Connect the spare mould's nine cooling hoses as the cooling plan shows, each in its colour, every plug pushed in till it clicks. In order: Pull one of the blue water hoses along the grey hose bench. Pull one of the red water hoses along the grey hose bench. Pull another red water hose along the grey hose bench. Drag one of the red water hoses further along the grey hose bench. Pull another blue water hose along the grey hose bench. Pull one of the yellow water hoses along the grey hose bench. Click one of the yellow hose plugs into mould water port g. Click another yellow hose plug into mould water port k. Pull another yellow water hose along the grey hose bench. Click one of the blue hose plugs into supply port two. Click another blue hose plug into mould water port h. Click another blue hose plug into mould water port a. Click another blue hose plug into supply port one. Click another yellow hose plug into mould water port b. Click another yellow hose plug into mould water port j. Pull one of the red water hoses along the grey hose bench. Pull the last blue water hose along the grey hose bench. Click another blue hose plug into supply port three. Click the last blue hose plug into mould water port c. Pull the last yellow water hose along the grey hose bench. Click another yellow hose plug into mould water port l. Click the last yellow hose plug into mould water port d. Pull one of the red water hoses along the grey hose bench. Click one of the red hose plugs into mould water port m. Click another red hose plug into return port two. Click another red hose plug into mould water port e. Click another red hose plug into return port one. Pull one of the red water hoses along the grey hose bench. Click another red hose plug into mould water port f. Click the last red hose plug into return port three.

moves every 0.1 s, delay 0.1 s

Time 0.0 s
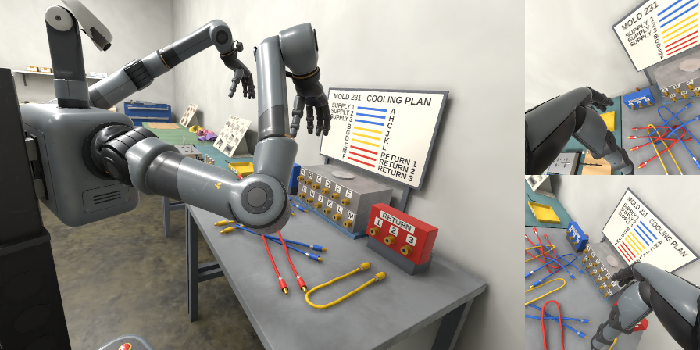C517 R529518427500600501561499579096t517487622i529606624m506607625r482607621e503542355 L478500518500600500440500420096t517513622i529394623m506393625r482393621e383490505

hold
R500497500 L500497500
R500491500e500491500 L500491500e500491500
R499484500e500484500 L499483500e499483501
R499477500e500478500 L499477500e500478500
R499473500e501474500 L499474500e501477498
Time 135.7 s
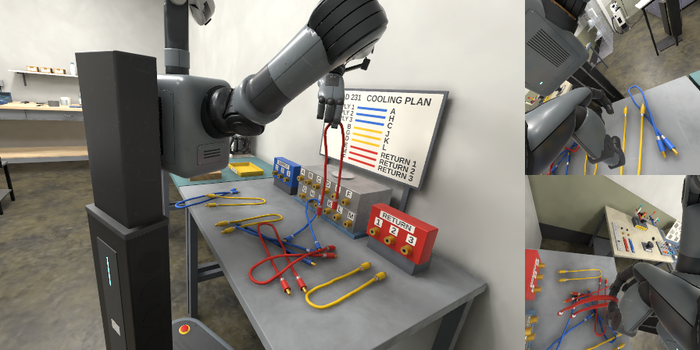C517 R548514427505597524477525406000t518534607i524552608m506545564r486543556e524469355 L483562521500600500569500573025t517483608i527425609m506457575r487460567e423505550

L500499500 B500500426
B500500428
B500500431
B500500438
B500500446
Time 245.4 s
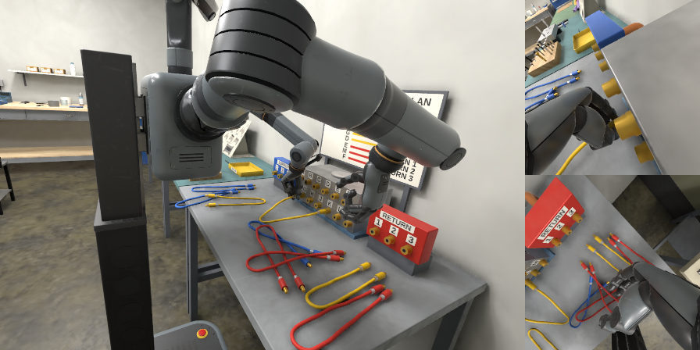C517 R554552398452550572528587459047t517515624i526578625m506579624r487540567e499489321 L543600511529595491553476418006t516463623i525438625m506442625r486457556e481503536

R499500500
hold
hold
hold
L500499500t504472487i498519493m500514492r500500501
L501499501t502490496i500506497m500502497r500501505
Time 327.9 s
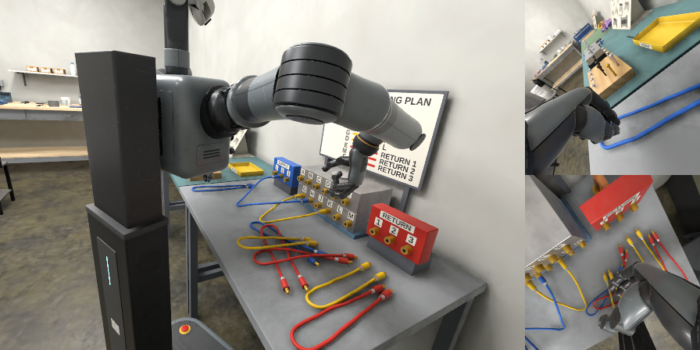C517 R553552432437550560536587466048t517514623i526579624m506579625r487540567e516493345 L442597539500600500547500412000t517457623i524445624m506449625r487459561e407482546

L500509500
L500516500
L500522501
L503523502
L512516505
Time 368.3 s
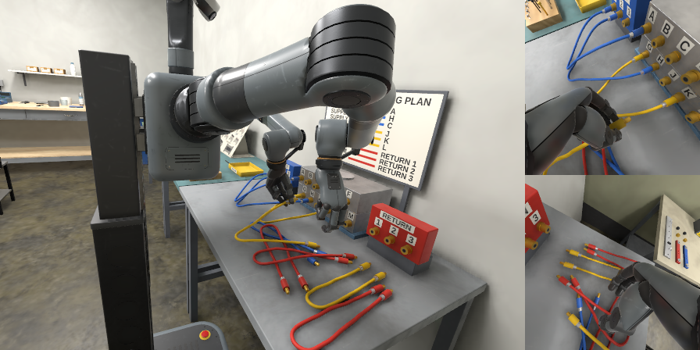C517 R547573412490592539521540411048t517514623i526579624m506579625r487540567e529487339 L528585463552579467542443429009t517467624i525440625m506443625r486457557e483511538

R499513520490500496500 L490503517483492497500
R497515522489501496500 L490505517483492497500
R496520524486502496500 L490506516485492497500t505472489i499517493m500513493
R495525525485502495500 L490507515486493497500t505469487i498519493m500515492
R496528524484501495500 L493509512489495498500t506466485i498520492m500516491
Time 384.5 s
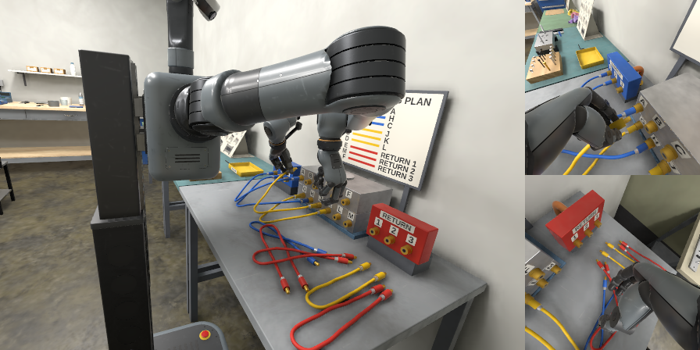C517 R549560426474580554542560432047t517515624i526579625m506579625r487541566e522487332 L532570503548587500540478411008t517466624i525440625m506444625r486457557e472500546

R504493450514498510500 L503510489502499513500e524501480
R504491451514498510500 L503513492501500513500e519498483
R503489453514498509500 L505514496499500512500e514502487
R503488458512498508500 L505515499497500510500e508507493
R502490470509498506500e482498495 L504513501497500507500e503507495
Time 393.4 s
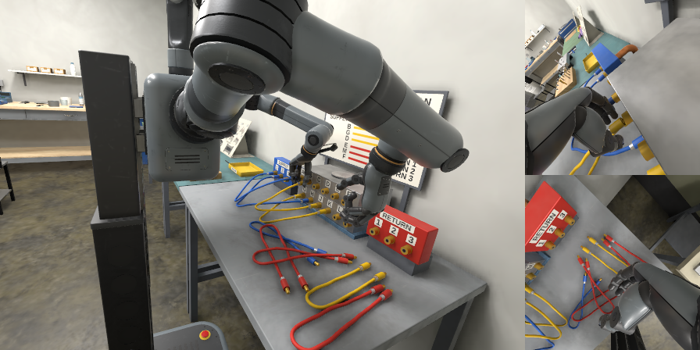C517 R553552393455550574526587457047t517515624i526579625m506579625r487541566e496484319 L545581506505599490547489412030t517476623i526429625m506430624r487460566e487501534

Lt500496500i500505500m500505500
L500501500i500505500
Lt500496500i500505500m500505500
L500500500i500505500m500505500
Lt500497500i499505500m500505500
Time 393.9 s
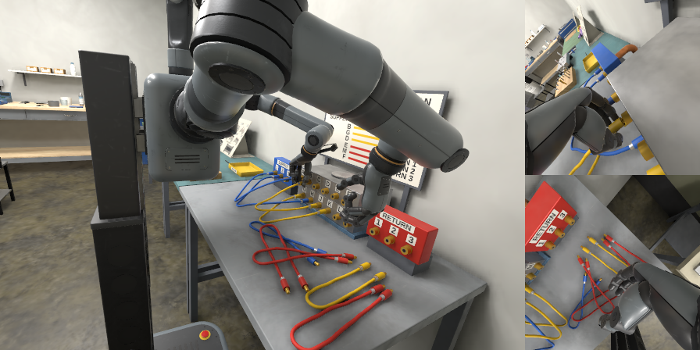C517 R553552393455550574526587457047t517515624i526579625m506579625r487541566e496484319 L545582506505599490547489412019t517472623i525436625m506436625r487460566e487501534

Lt500497500i499505500m500505500
Lt500497500m500505500
Lt500497501i500500499m500499500
Lt501495499i500505499m500503499
Lt502482494i499511496m500509495r500500498
L500499500500499501500t503471487i499518493m500516492r500500497
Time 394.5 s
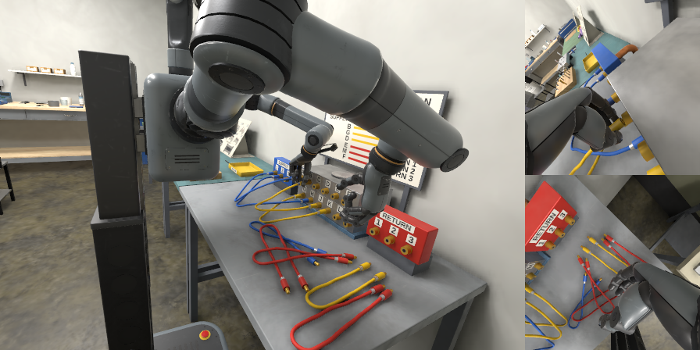C517 R553552393455550574526587457047t517515624i526579625m506579625r487541566e496484319 L545582506505599490547489412013t517468624i525439625m506440625r487460566e487501534

L500498500499499503500t504469485i498519492m500516491
L501497500498500503500t504469485i498519492m500516492r500500497
L501497500498500502500t504469486r500500497
L502498501
L504498501498500500500t504470486r500500497
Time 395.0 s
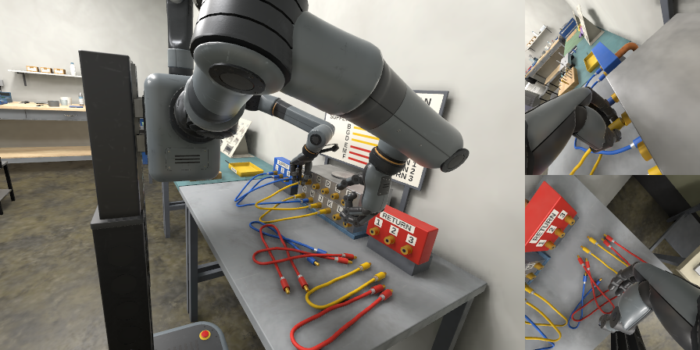C517 R553552393455550574526587457047t517515624i526579625m506579625r487541566e496484319 L545581506501599488548489413009t517467623i525440625m506442624r487460562e488502533

L506498502498500499500
L508498503498500498500
L510498503498500498500r500499498
L510498502498500498500
L510498502498500497500
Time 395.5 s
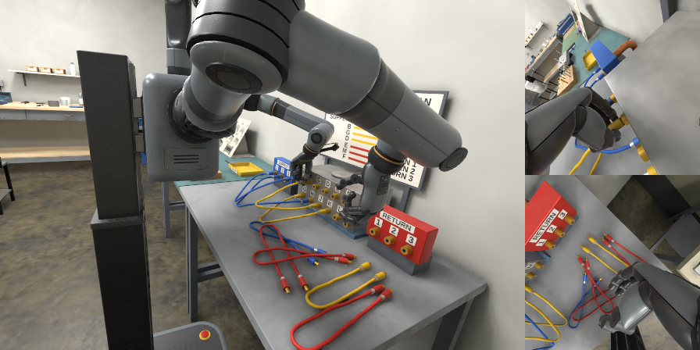C517 R552551393455550574527587457047t517515624i526579625m506579625r487541566e496484319 L546581506501599484549485414009t516466622i525440625m506441624r487459558e487503534

L509498502r500499499
L507499502498501498500
L507498503497501498500
L507498504498500498500
L507499505498500497500
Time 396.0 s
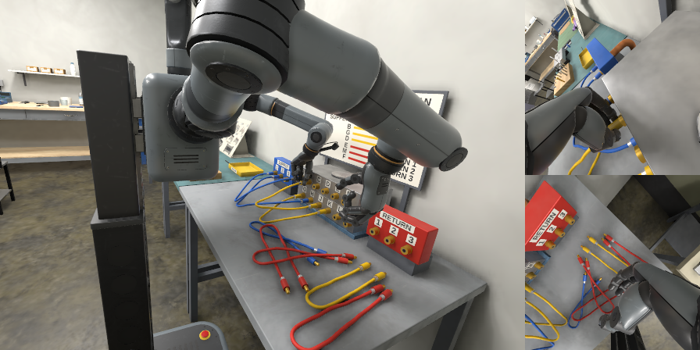C517 R552551393455550574527587457047t517515624i526579625m506579625r487541566e496484319 L547581506503598480548481414009t516466622i525440625m506441624r487458557e486503535

L507498505498500497500
L507498506498500498500
R502501501 L508498505498500498500
L509498503498500498500
L506498502
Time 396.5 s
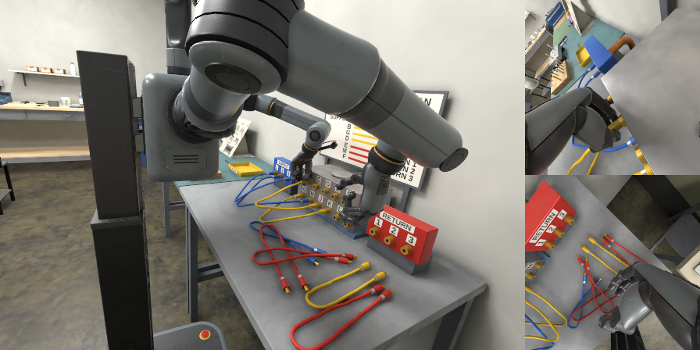C517 R552551393455550574527587458047t517515624i526579625m506579625r487541566e495484319 L547582507505597476548477415009t516466623i525440625m506441624r487458557e484503537

L503498501
L500498500
L498498499
L497498499
hold
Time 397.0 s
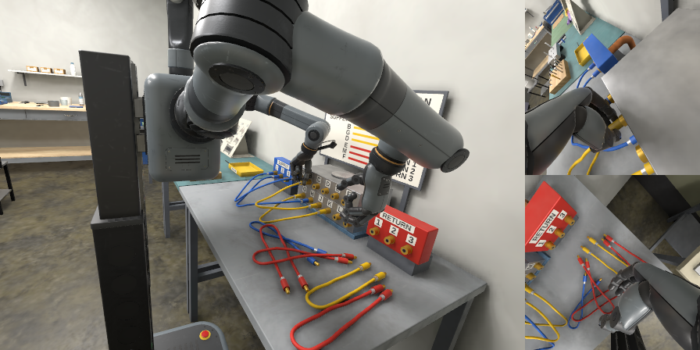C517 R553552393455550574526587457047t517515624i526579625m506579625r487541566e495484319 L546582506506597476548476415009t516467623i525440625m506442624r487458557e483502538

hold
L499499499t503476491i499514495m500512495
L501499500t501492498i500505499m500504499
Lt500501500i500499500m500499500
L500499500t500501500i500499500
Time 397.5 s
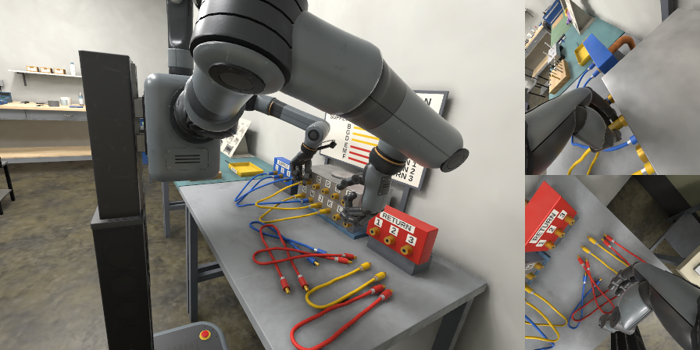C517 R553552393455550574526587457047t517515624i526579625m506579625r487541566e495484319 L546581506506597476547476415012t517468623i525439625m506441625r487458557e483503538

L499495499501500499500t500501499i500498499m500498499
L497490498503500500500t500502499i500498499m500498499
L491485495505500500500t500505500i500495500m500494500r500501501
L485483491506500500500t500511501i501489500m500488500r500501505
L478486488507500501500t500511501i501489500m500488500
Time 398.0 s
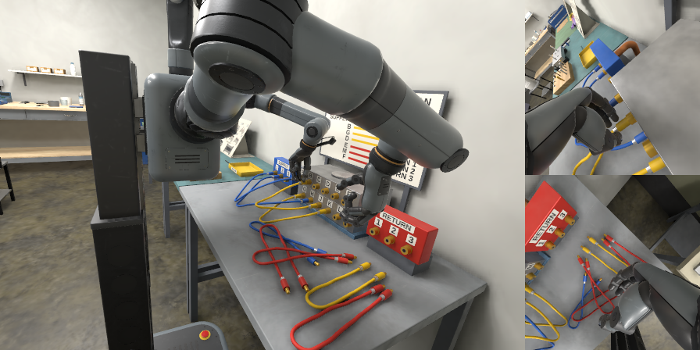C517 R553552393455550574526587457047t517515624i526579625m506579625r487541566e495484319 L543576504507598482547481414024t517474623i525432625m506433624r487459559e483499538

L475491487507501501500m500492500r500501506
L479495490505501501500r500501505
L487497494503500501500
L494498497r500500502
L498500499501500501500r500500501
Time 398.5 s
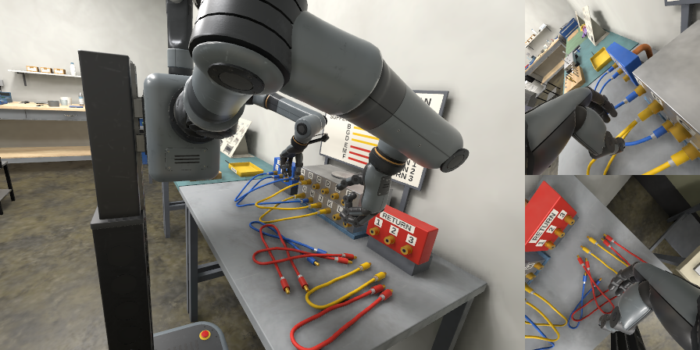C517 R553552393455550574526587457047t517515624i526579625m506579625r487541566e495484319 L534572499505599490547489412040t517481623i526425624m506425624r487460566e483496538

L500500500
hold
hold
Lt500503501i500496501m500504498
Lt500513501i501486502m500517488
Lt500523501i502476501m500529469
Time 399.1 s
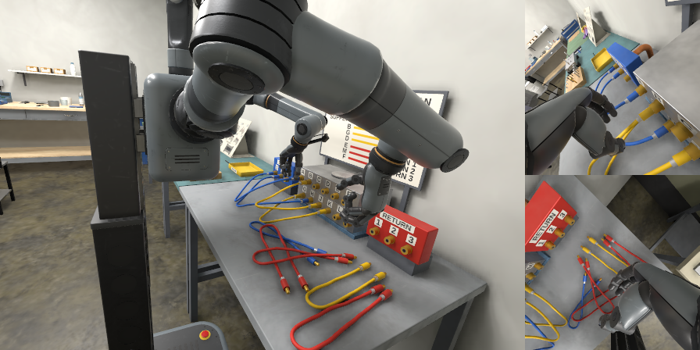C517 R553552393455550574526587457047t517515624i526579625m506579625r487541566e495484319 L534572499505599491547490412043t516485624i527420626m506432621r487460566e483496537

Lt501525499i502476499m500524460
Lt501519497i502484497m500513465
Lm500503485
Lm500502494
Lm500500497
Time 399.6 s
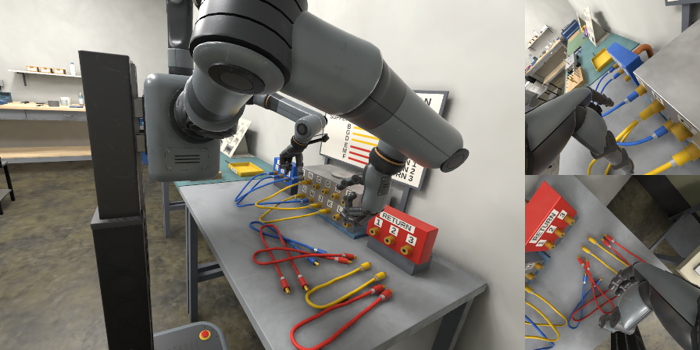C517 R553552393455550574526587457047t517515624i526579625m506579625r487541566e495484319 L534572499505599491547490412070t517512622i529395624m506457579r487460566e483496537

L499500499t500498501i500503501
L498502495500497500500t499493501i499508501m500499498e503499497
L495504490500494500500t500489501i499511501e506497493
L491505482501490500500t500487501i499512500e510497488
L488506474501485501500i499511494e513503485
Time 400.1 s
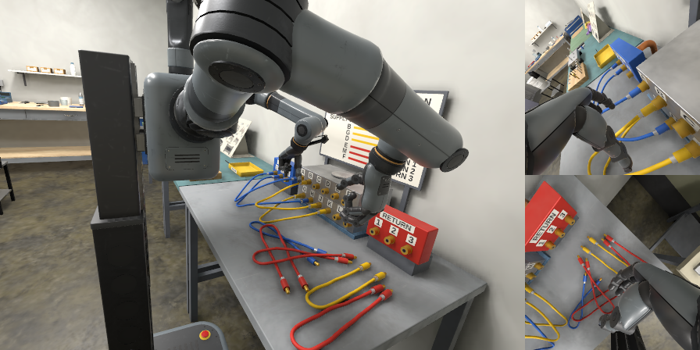C517 R553552393455550574526587457047t517515624i526579625m506579625r487541566e496484319 L532574495505600492555490417055t517502624i528407625m506456575r487460566e486495535

L485504467501483501500i499512489e515500481
L482502464501482501500t499498496i499512485e514500481
L480499461501481501500t500494491i500510489e513505482
L479496459500481501500t500489484i499510494e512507482
L479495458500482501500t500489487i499510499
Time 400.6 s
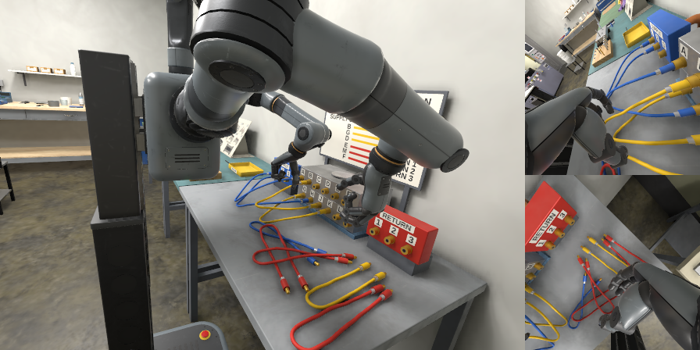C517 R553552393455550574526587457047t517515624i526579625m506579625r487541566e496483319 L523574474506600496580493441032t517490616i526426609m506456575r487460566e494497525

L480494457500482502500t500490492i500505500
L480496457500482502500t500490497i500504500
L481499458500482502500t500494499i500502500
L483504461500481501500
L485509464500481501500t500498500
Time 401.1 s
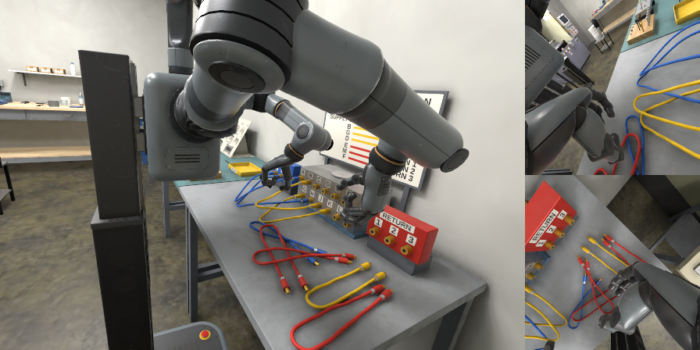C517 R553552393455550574526587457047t517515624i526579625m506579625r487541566e496483319 L513574450504600500596496472016t517477608i526433609m506456575r487460566e500503514

L488515469499482502500t500498500
L491521474499482501500t500497500
L493528479499482501500t500499499i500503499m500500499
L495533484499482501500t500499500i500501500
L497537489499482501500t500499500i500499500
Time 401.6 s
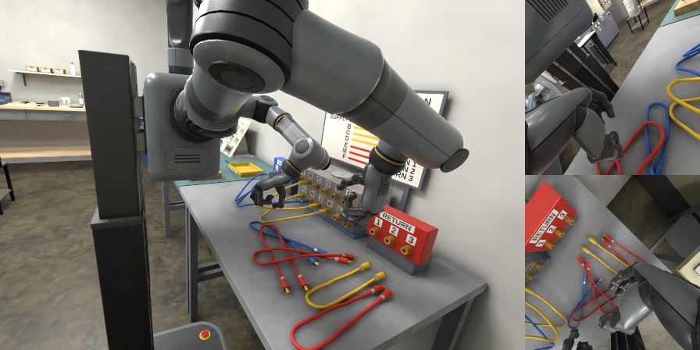C517 R553552393455550574526587457047t517515624i526579625m506579625r487541566e496483319 L509586436501600501600499506013t517475607i526435609m506456575r487460566e501514509

L498537494499483501500
L499529497499488500500i500499500m500500501
L500518499499493500500
L500508500499496500500
hold
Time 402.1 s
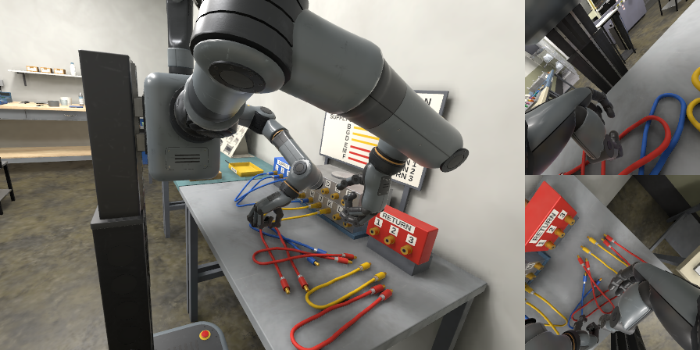C517 R553552393455550574526587457047t517515624i526579625m506579625r487541566e496483319 L508599434500600500596500527013t517474608i526433609m506456575r487460566e499522510

L500500500
hold
L500501500
L500505502
L499511503
L499519505
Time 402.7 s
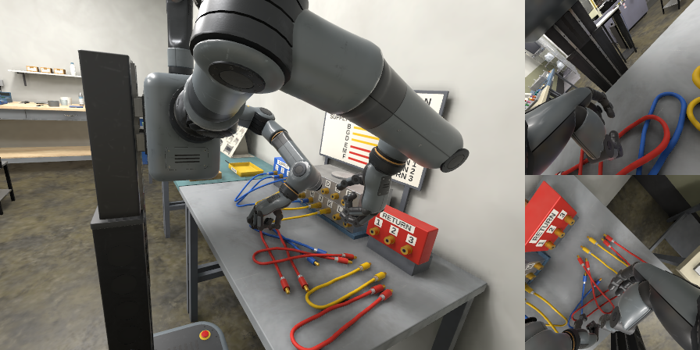C517 R553552393455550574526587457047t517515624i526579625m506579625r487541566e496483319 L508602435500600500596500527013t517474608i526433609m506456575r487460566e499523510

L499523506
L499521504
L499517502
L500513501
L500510500
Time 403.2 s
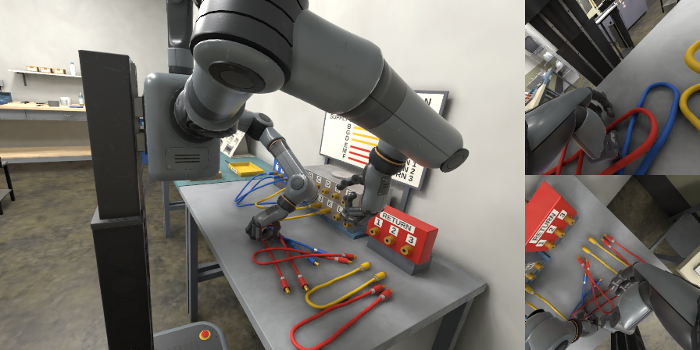C517 R553552393455550574526587457047t517515624i526579625m506579625r487541566e496483319 L508612437500600500596500527012t517474607i526433609m506456575r487460566e498529509

L500507500
hold
hold
Lt500498501i500501501
Lt500496501i500503501
hold
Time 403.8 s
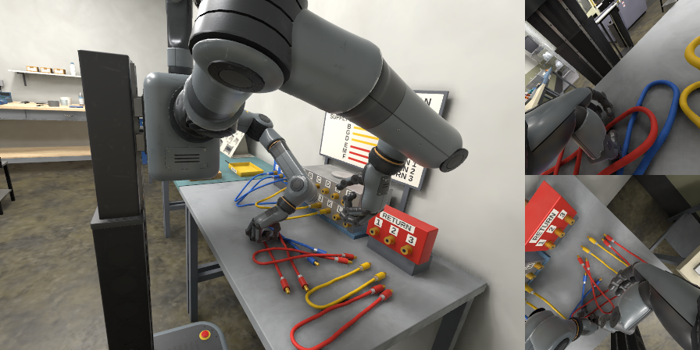C517 R553552393455550574526587457047t517515624i526579625m506579625r487541566e496483319 L508612436500600500596500527011t518473606i526435608m506456575r487460566e498529508

Li500503501
Li500503501
Li500503501
Lt500503501i500503501
Li500503501
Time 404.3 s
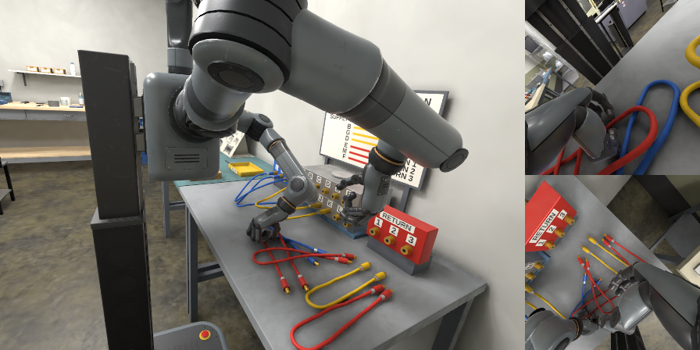C517 R553552393455550574526587457047t517515624i526579625m506579625r487541566e496483319 L508613436500600500596500527006t518470606i525439607m506456575r487460566e498529508

Li500503501
Li500503502
Li500503502
hold
Li499503501
Lt499501501
Li499503501
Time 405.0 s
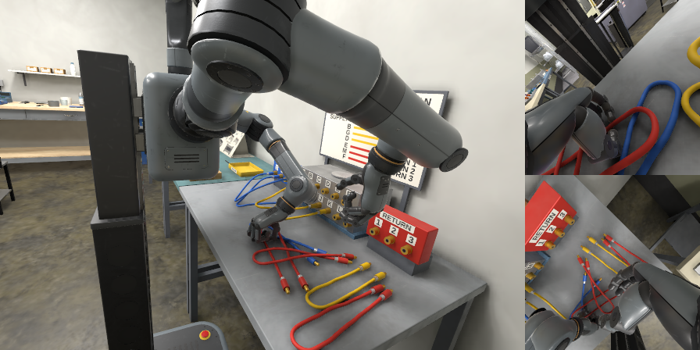C517 R552552393455550574526587457047t517515624i526579625m506579625r487541566e496483319 L507613436500600500596500527005t518472606i525445607m506456575r487460566e498529508

Li499503502
hold
Li500503502
Li500503501
hold
Li500503500
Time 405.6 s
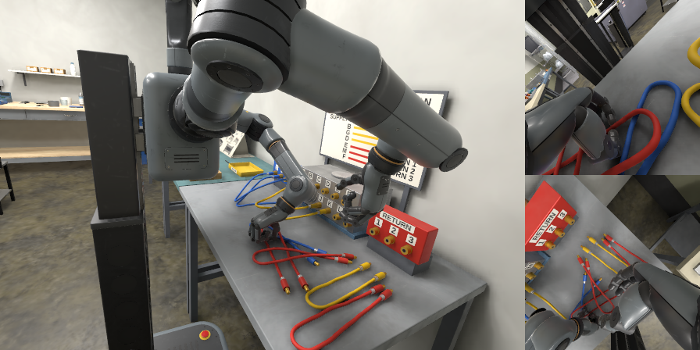C517 R552552393455550574526587457047t517515624i526579625m506579625r487541566e496483319 L507613436500600500596500527003t518473606i524451607m506456575r487460566e498529508

Lt500497500i500501499m500500499
Lt501490497i500508495m500500497r500500498
Lt502483494i499514490r500500497
Lt502482493i499516489m500500497
Lt502483493i499517489m500500497r500500497
Lt502483493m500500497r500500497
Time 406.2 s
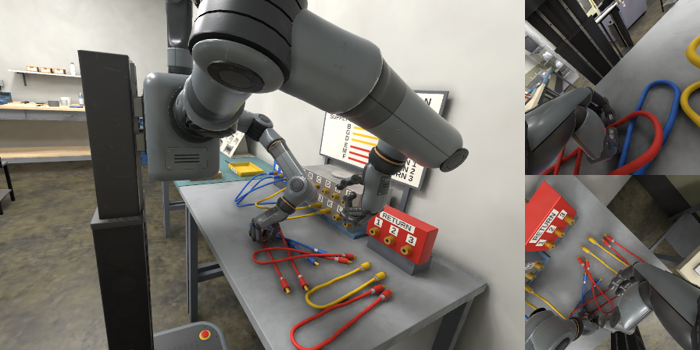C517 R553552393455550574526587457047t517515624i526579625m506579625r487541566e496483319 L508613436500600500596500527000t518469606i524450607m506456571r487460563e498529508

Li499518488m500500497
Lt502482492m500500497r500500497
Lm500500497
L501505501m500500497r500499497
L501503501m500500497
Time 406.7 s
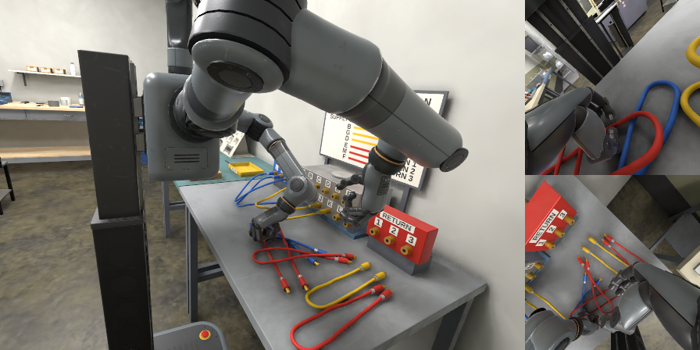C517 R553552393455550574526587457047t517515624i526579625m506579625r487541566e496483319 L508613436500600500596500527000t518469606i524450607m506456567r487460559e498529508

L500500501m500500497r500499498
L499494501m500499498r500499499
L497488500t502480491i498519486r500499499
L492482498500498500500t502480490i498519485r500499499
L487482497500494500500
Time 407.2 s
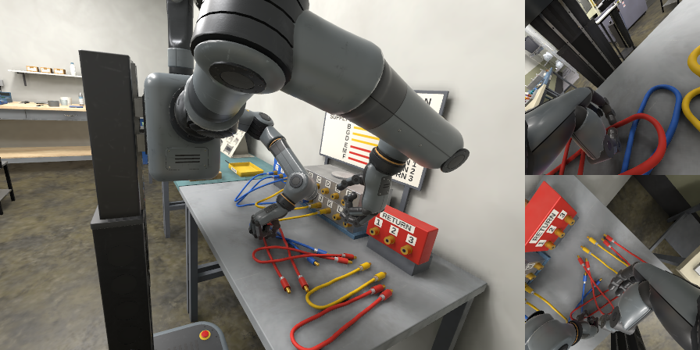C517 R553552393455550574526587457047t517515624i526579625m506579625r487541566e496484319 L506608436500600500596500528000t518469607i524451609m506455564r487458557e498526511

L483489495500491500500t503479489i499520484
L480496494500488500500
L479499494499487501500
L479501494499487501500
L480504494500489500500
